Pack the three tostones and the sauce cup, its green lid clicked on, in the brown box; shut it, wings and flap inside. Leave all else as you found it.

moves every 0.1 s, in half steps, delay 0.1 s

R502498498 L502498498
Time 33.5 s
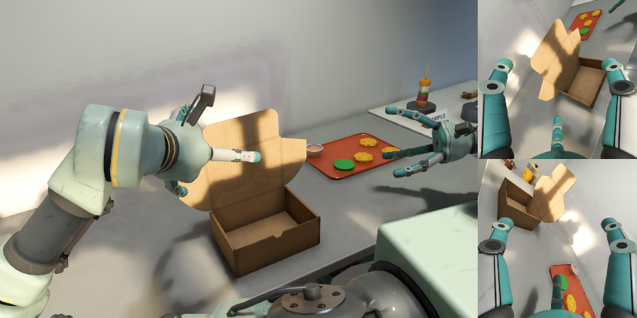C529 R578597421402509519516473595142t500418647i571541647m429541647e675630366 L480567376526550583595502468142t500582647i571459647m429459647e421586303

B502495506
B507483520
B513469537
B518458549
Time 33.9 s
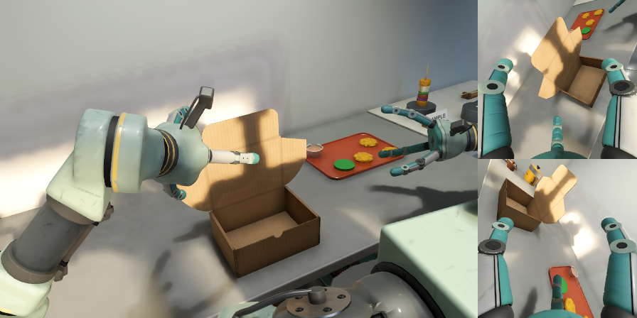C529 R576596423402510516512472595142t500418647i571541647m429541647e676630370 L480567374523549584596502472142t500582647i571459647m429459647e424586302

B520455552
B519459548
B514470536
B506485518
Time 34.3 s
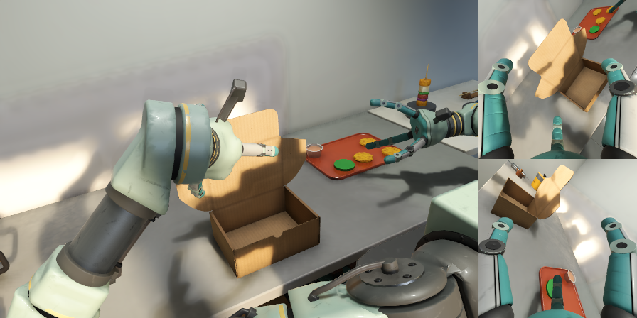C529 R575598438400509501499473596142t500418647i571541647m429541647e679630398 L488566375510550586599503487142t500582647i571459647m429459647e440586293

hold
hold
hold
hold
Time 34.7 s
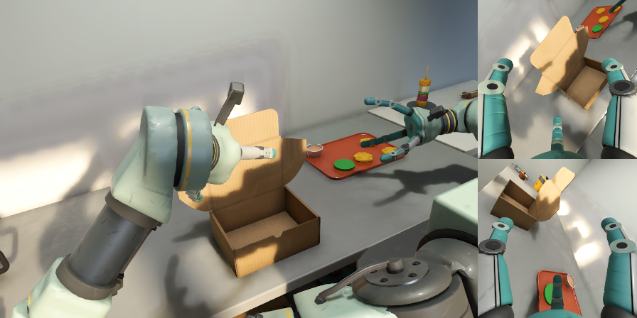C529 R573596437400509499497472596142t500418647i571541647m429541647e679630404 L486567373509550586599502488142t500582647i571459647m429459647e443587290

hold
hold
hold
hold
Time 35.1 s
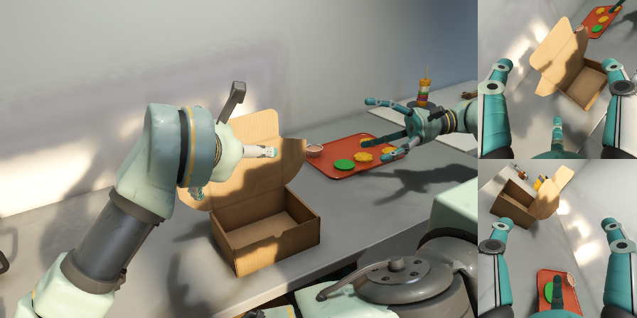C529 R574597438400509499497473596142t500418647i571541647m429541647e679630404 L487567374509550586599502488142t500582647i571459647m429459647e443586291

R499496496
hold
hold
hold
hold
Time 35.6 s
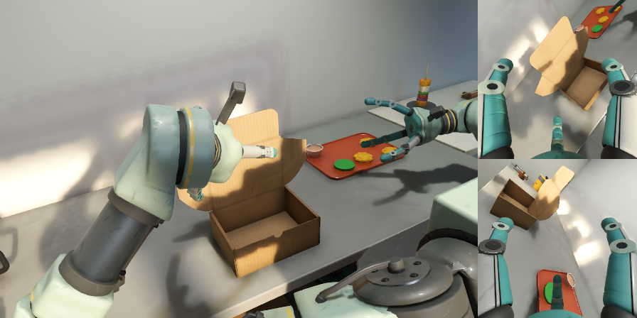C529 R573597438400509499497473596142t500418647i571541647m429541647e679630404 L487567374509550586599502488142t500582647i571459647m429459647e443586291

R500498500502502500500
R499496504506502499500
R497496508510504501500
R496494513514506500500e497496506
R494494517518508500500e499494508
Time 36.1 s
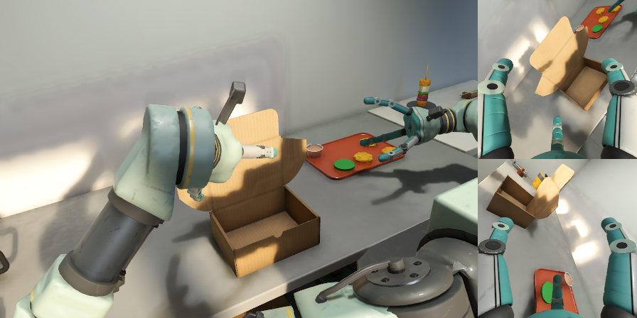C529 R573597439400509501498469595142t500418647i571541647m429541647e679630404 L487567374509550586599502488142t500582647i571459647m429459647e443586291

R493490519524510499500e499490510
R491488523528510500500e495492511
R489486526532512500500e493492511
R490484530536514499500e491492511
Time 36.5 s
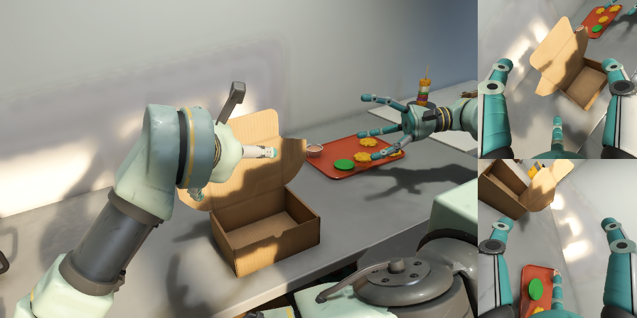C529 R571595443401509508503456589142t500418647i571541647m429541647e679629406 L487567374509550586599502488142t500582647i571459647m429459647e443586291

R490480532540514498500e492490513
R491476534544516500500e492490515
R489472536550516499500e492488517
R489468534554518499500e490488517
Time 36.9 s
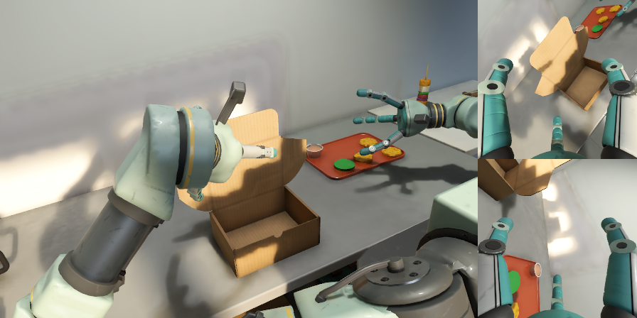C529 R569592450402506519511435575142t500418647i571541647m429541647e678627408 L487567374509550586599502488142t500582647i571459647m429459647e443586291

R488460532558518498500e490484517
R490454530564518497500e490484517
R489450526568518499500e491482519
R491444521572518498500e491482519
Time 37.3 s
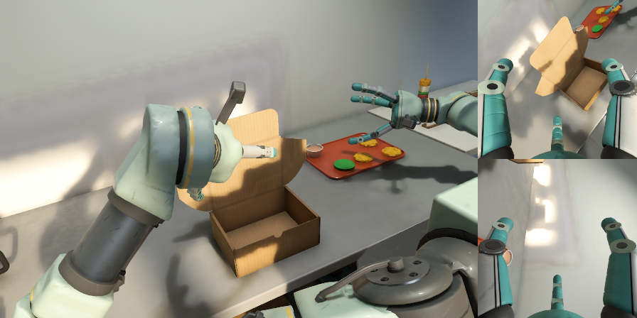C529 R567585456405498530516412544142t500418647i571541647m429541647e676624411 L487567374509550586599502488142t500582647i571459647m429459647e443586291

R490440516576518497500e491480519
R489434508582518497500e489478520
R488432498586518496500e489478520
R488428488590518496500e489474522
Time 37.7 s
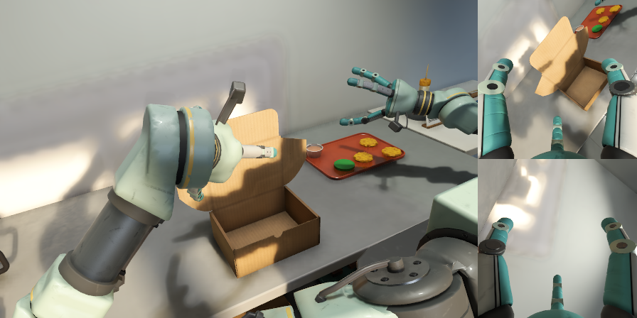C529 R565574459408483536517401497142t500418647i571541647m429541647e675620414 L487567374509550586599502488142t500582647i571459647m429459647e443586291

R487428476592518495500e491476521
R485430464596516495500e491472521
R483434452598516494500e491474519
R482440442602514494500
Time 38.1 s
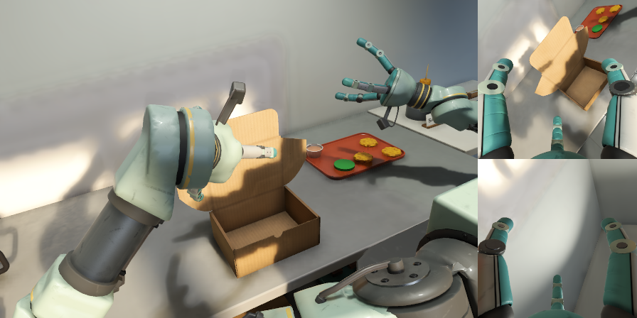C529 R562562455411466531511419442142t500418647i571541647m429541647e673616418 L486567374509550586599502488142t500582647i571459647m429459647e443586291

R480448432604514494500
R479458424608512493500
R478468416608510495500
R477482410610508495500
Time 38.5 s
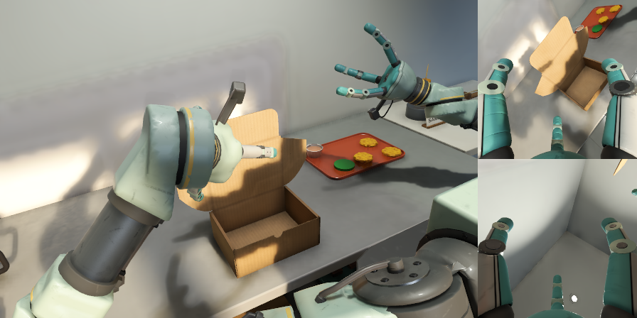C529 R558553442411455512502471404142t500418647i571541647m429541647e672611421 L486567374509550586599502488142t500582647i571459647m429459647e443586291

R477498406610506493500
R477514404612504493500e494466515
R479528404610498493500
R479544404608492491500
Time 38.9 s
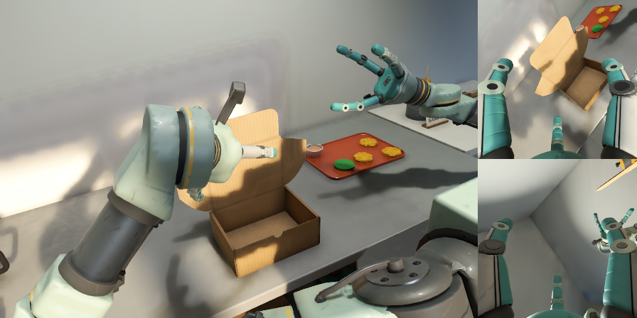C529 R554553425410459485498538407142t500418647i571541647m429541647e671605424 L486567374509550586599502488142t500582647i571459647m429459647e443586291

R479556408604488490500
R482568414597482487500e482464519
R487580421592476481500e476466519
R492592430586470476500e471466520
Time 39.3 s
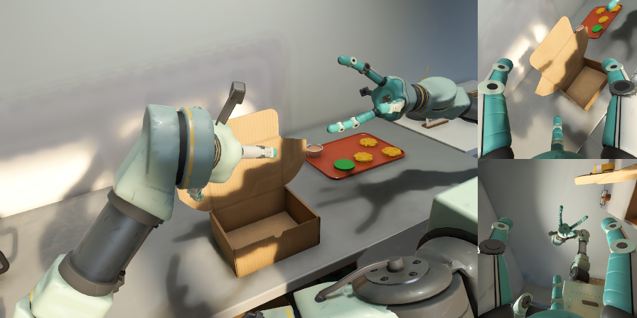C529 R550564408411483459508585447142t500418647i571541647m429541647e669598427 L486567374509550586599502488142t500582647i571459647m429459647e443586291

R499600446580470469500e471456522
R505604461576470463500e467454521
R511604480571474460500e469452521
R518600500569478456500e468452519
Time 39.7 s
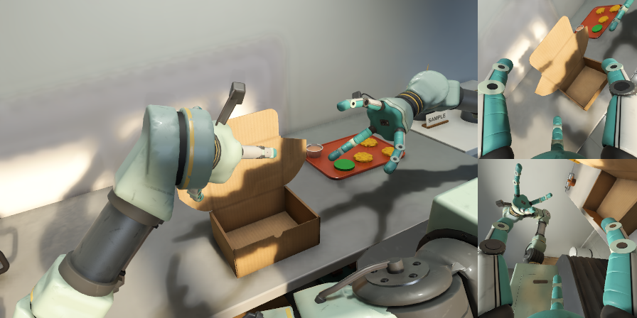C529 R550584399420524444531595497142t500418647i571541647m429541647e664592430 L486567374509550586599502488142t500582647i571459647m429459647e443586291

R525598519564482455500e470452516
R529586536562488453500e465450513
R535576552560492453500e473450512
R537562562558496456500e471448510
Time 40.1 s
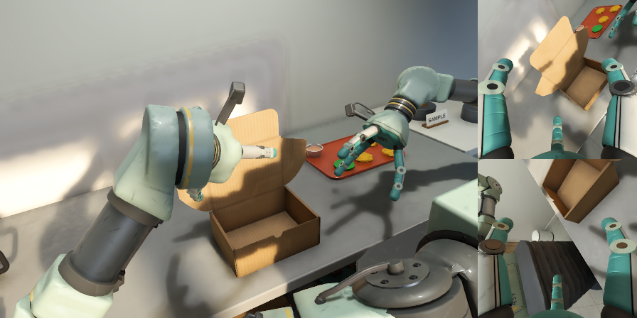C529 R554602403438564454553577535142t500418647i571541647m429541647e659583433 L486567374509550586599502488142t500582647i571459647m429459647e443587291

R540552569554500456500e471452508
R540536573553504458500e471452506
R543524575549508461500e478458505
R543514575547510463500e478458503
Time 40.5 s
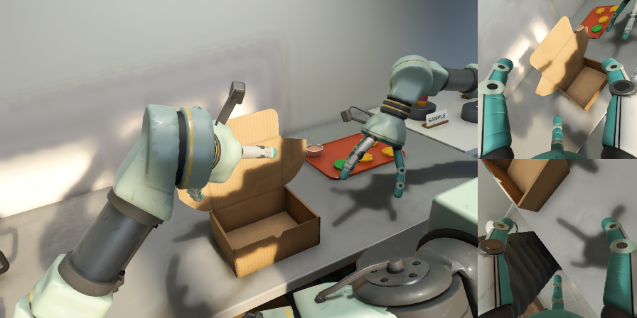C529 R561612416459589480569545556142t500418647i571541647m429541647e655575434 L486567374509550586599502488142t500582647i571459647m429459647e443586291

R540502573544512466500e482458502
R540494567540512470500e482462500
R537486564537514473500e480460499
R536482558533514475500e484464498
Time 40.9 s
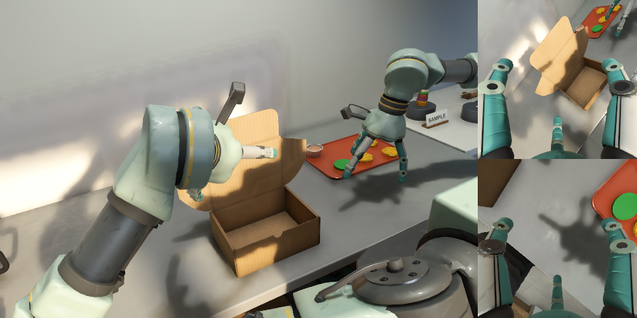C529 R569613430477597506579515559142t500418647i571541647m429541647e652567435 L486567374509550586599502488142t500582647i571459647m429459647e443586291

R533478552531516479500e484470498
R531476546528514482500e488472498
R528476539526514484500e488474498
R525476533522512487500e488478498
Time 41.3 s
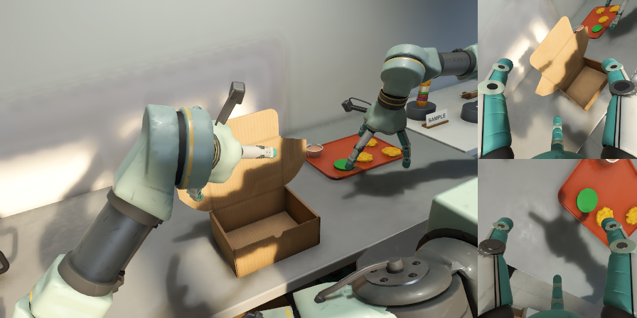C529 R575610440491596526585494552142t500418647i571541647m429541647e650562434 L486567374509550586599502488142t500582647i571459647m429459647e443586291

R520478528519512489500e490478497
R517480522515510492500e490482497
R515484518513508494500e492490499
R512486512509506495500
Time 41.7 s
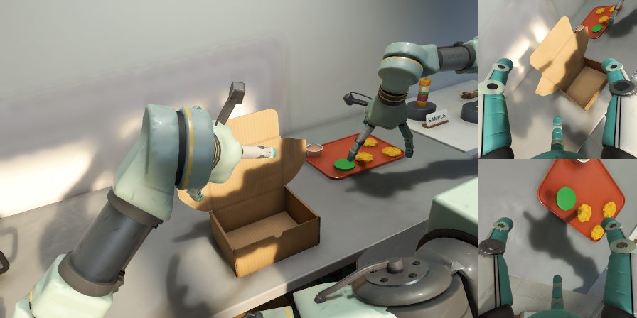C529 R578606445499593537588483545142t500418647i571541647m429541647e648557434 L486567374509550586599502488142t500582647i571459647m429459647e443586291

R509490509506504497500
hold
R504496501502502500500
hold
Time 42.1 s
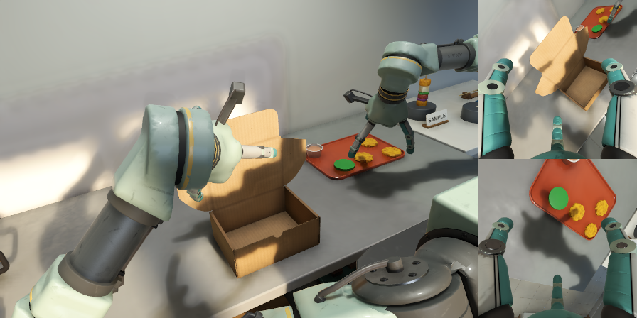C529 R579605447502592540588480542142t500418647i571541647m429541647e648556433 L486567374509550586599502488142t500582647i571459647m429459647e443586291

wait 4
R504498497
R505496495
hold
R504496497
